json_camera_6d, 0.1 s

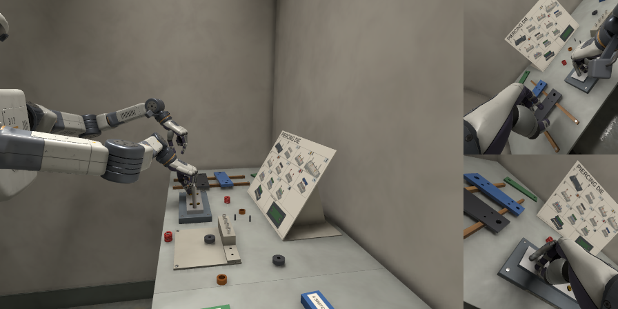R -166 141 1113, 6 97 24, 98 -10 15, 0, tips 9 47 122, 18 50 125, 6 45 63, -10 42 56, -22 42 51. L -237 -15 1275, 0 98 22, -98 -4 18, 11, tips 15 -28 124, 15 -66 125, 6 -43 74, -10 -40 66, -21 -39 59. Base. Camera 1209, 0 -98 -22
{"right": {"position": [-0.166, 0.141, 1.113], "rotation": [-0.171, -0.224, 0.959, 0.983, -0.099, 0.152], "gripper": 0.000, "thumb": [0.009, 0.047, 0.122], "index": [0.018, 0.050, 0.125], "middle": [0.006, 0.045, 0.063], "ring": [-0.010, 0.042, 0.056], "little": [-0.022, 0.042, 0.051]}, "left": {"position": [-0.237, -0.015, 1.275], "rotation": [-0.181, 0.216, -0.959, -0.984, -0.036, 0.177], "gripper": 0.011, "thumb": [0.015, -0.028, 0.124], "index": [0.015, -0.066, 0.125], "middle": [0.006, -0.043, 0.074], "ring": [-0.010, -0.040, 0.066], "little": [-0.021, -0.039, 0.059]}, "base": [0.000, 0.000, 0.000]}

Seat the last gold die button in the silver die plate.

{"right": {"position": [-0.168, 0.167, 1.115], "rotation": [-0.165, -0.213, 0.963, 0.985, -0.080, 0.151], "gripper": 0.000, "thumb": [0.016, 0.051, 0.121], "index": [0.019, 0.042, 0.123], "middle": [0.006, 0.045, 0.063], "ring": [-0.011, 0.042, 0.056], "little": [-0.022, 0.042, 0.051]}, "left": {"position": [-0.232, -0.012, 1.278], "rotation": [-0.181, 0.212, -0.960, -0.984, -0.041, 0.176], "gripper": 0.011, "thumb": [0.015, -0.028, 0.124], "index": [0.015, -0.065, 0.125], "middle": [0.006, -0.043, 0.074], "ring": [-0.010, -0.040, 0.066], "little": [-0.021, -0.039, 0.059]}, "base": [0.000, 0.000, 0.000]}
